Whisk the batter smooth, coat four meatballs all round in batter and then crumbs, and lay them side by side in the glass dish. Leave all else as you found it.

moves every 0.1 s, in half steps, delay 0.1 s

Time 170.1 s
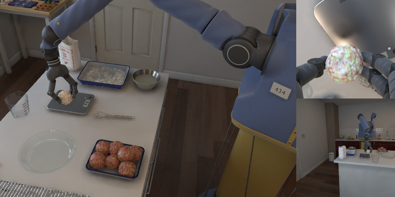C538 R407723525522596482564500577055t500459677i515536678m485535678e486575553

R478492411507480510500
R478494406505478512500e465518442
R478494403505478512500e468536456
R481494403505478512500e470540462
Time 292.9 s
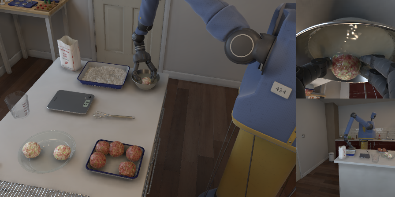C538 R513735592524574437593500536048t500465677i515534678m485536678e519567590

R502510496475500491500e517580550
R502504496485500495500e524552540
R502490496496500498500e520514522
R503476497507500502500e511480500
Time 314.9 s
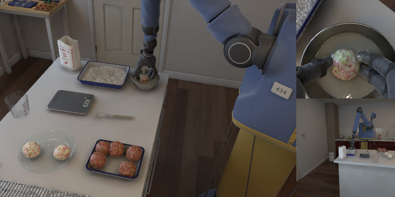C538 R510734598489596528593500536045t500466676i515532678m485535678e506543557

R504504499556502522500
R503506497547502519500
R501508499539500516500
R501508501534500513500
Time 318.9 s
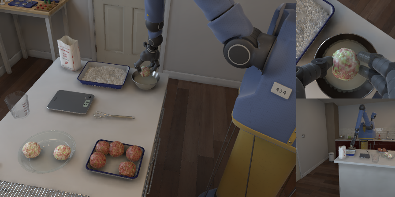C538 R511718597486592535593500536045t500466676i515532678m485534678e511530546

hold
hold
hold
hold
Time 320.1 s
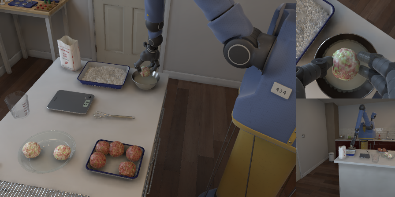C538 R511718597486592535593500536045t500466676i515532678m485534678e511530546

hold
hold
hold
hold
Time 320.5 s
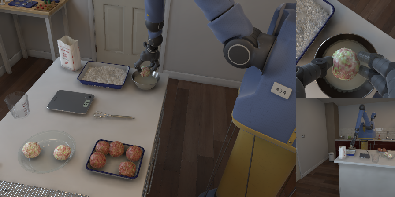C538 R511718597486592535593500536045t500466676i515532678m485534678e511530546

hold
hold
hold
hold
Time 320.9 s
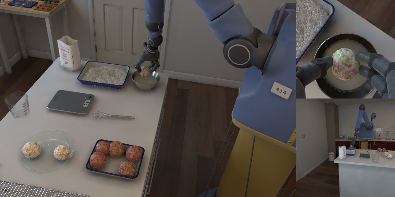C538 R511718597486592535593500536045t500466676i515532678m485534678e511530546

hold
hold
hold
hold
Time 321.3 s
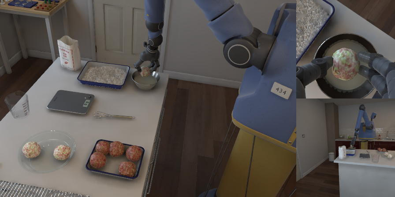C538 R511718597486592535593500536044t500466676i515532678m485534678e511530546

R501496499
R494494500503502500500
R485494498504504502500
R463494499508504503500
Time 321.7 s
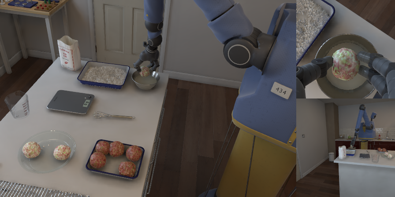C538 R509718597486592537594500535044t500466676i515532678m485534678e510530545

R441496498513506505500
R417500496520508506500
R398504496524512508500
R387508496527512508500
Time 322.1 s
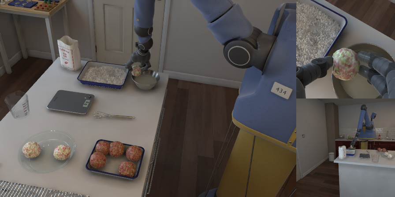C538 R492718597485586549596500529044t500466676i515532678m485534678e502534537

R381510496529512508500
R380512497529512508500
R380512497529512508500
R383512500528512507500
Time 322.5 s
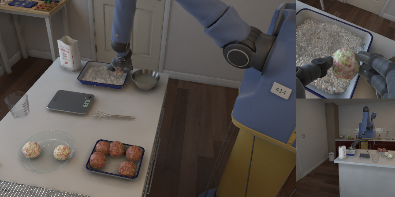C538 R466721597486573567598500520044t500466676i515532678m485534678e489548530

R387512499528512507500e440600485
R401510499525510507500e447596487
R421508500523508504500
R445504502515506502500
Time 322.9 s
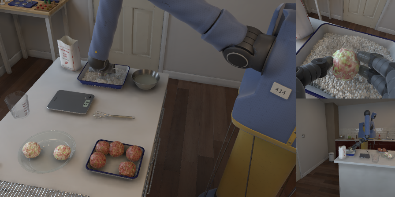C538 R444723597491560580599499512044t500466676i515531678m485534678e479565527

R466500502510504502500
R487498501
hold
R503496500
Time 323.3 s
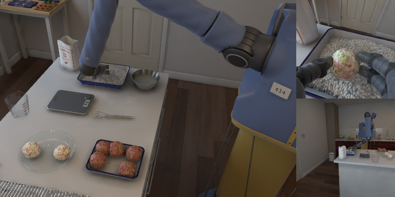C538 R439724597492556582599499510044t500466676i515531678m485534678e477570527

R501496499501498501500
hold
hold
hold
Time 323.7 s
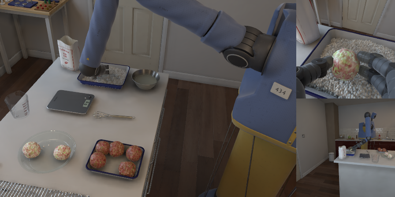C538 R439724597491556583599500511044t500466676i515531678m485534678e477570526

hold
R503508503
R503522503
R503538503
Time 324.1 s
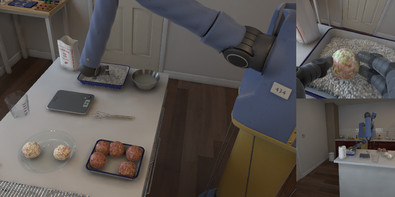C538 R439726597491556583599500511044t500466676i515531678m485534678e476573528

R501548504499500501500
R503542506493500501500
R505528506485500498500e504508519
R508510509473500498500e513466505
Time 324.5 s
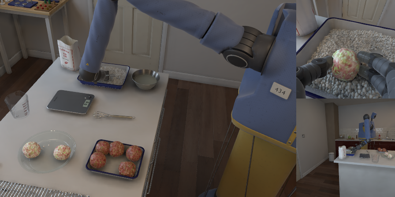C538 R438735598492560580599500510044t500466676i515532678m485534678e476578531

R510500510462500497500e525440509
R509494516455500496500
R511494520451498494500
R512494522449498495500
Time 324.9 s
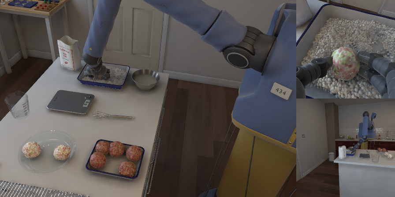C538 R440736601494581559599500511044t500466676i515531678m485534678e483563535

R512494522445500494500
R513494523442500494500
R513494523442500494500
R513496520446500495500
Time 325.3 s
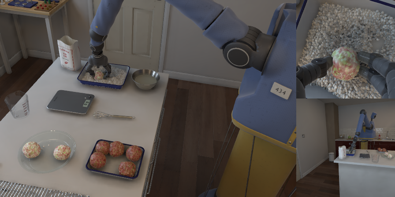C538 R442735604498597523599500510044t500466676i515531678m485534678e493556549

R512496519449498495500
R511498517455498496500
R511498517463500496500
R509498513468500497500
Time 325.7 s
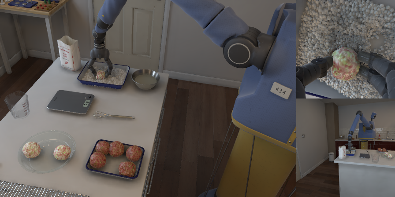C538 R444735607501600491599500511044t500466676i515531678m485534678e499561564

R510498510469500496500
R507498510470500498500
R505498509476500498500
R507500507482500498500
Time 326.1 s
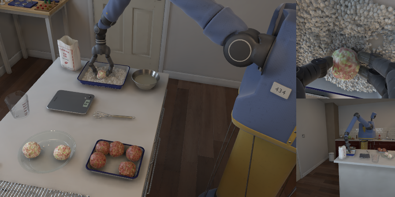C538 R445735609503596471599500511044t500466676i515531678m485534678e504569575

R505498506485500498500
R504498504483500499500
R504498504483500499500
R504500504485500498500
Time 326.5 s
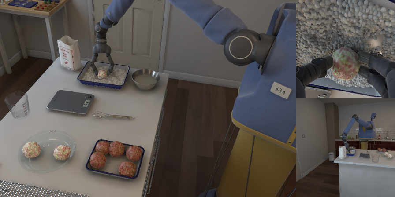C538 R445736610504591459599500511044t500466676i515531678m485534678e508576583

R504498504485500498500
R504498504485500498500
R504498504485500498500
R506498503486500499500
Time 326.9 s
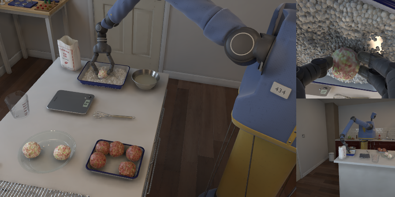C538 R446736611506586449599500511044t500466676i515531678m485534678e512584591

R506498503486500499500
R506498503486500499500
R504498502486500499500
R504498502486500499500
